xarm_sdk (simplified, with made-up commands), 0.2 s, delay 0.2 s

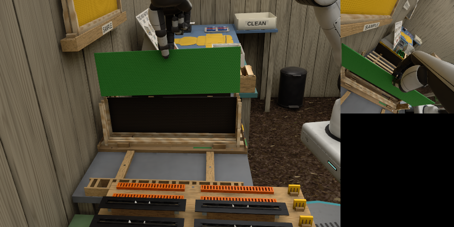R 656 -60 321, -3 -8 -100, -19 -98 9, 0, tips 21 57 176, 34 76 178, 9 76 177, -14 60 80, -31 60 72. Base. Camera 703 847 537, -5 -91 -42, -100 8 -5
arm.set_servo_cartesian([656.1, -59.7, 320.8, 175.1, 1.0, -11.0])
arm.set_gripper_position(0)
arm.move_thumb(21.3, 56.8, 175.9)
arm.move_index(33.8, 75.9, 177.8)
arm.move_middle(8.7, 76.0, 177.4)
arm.move_ring(-14.1, 60.3, 79.8)
arm.move_little(-31.3, 59.5, 72.4)
base.move(0.0, 0.0, 0.0)

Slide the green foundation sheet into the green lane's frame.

arm.set_servo_cartesian([656.9, -55.1, 310.3, 175.4, 1.2, -10.9])
arm.move_thumb(23.4, 73.8, 169.4)
arm.move_index(31.7, 67.4, 174.2)
arm.move_middle(8.0, 67.6, 173.5)
arm.move_ring(-14.3, 60.6, 79.7)
arm.move_little(-30.3, 58.9, 72.0)
base.move(0.1, 0.1, 0.0)
